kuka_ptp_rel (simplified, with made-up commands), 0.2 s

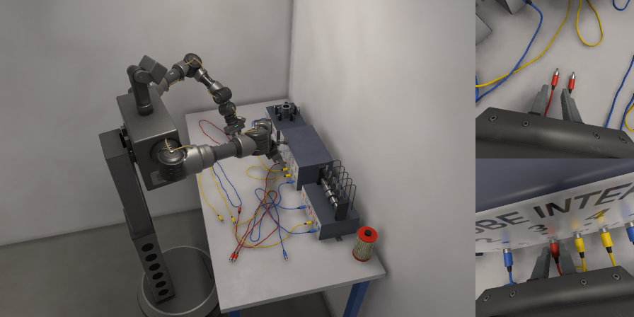R joints 83 -1 -112 62 -61 -24 -14, 668 -58 51, 46 -10 -88, -21 -98 0, 20. L joints 90 37 -123 101 -31 -1 -102, 533 180 58, 14 -43 -89, -95 -31 0, 26. Torso joints 938. Base. Camera -83 -1320 1413, 27 69 -67, 91 -41 -4

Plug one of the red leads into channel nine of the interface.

R: PTP_REL {A1 1.63, A2 0.11, A3 -1.04, A4 2.24, A5 -0.66, A6 0.89, A7 2.38}
R: GRIP(25.8)
L: PTP_REL {A1 -1.87, A2 -2.56, A3 0.21, A4 -2.75, A5 0.85, A6 0.07, A7 -0.32}
SET_torso({t1 -1.7})
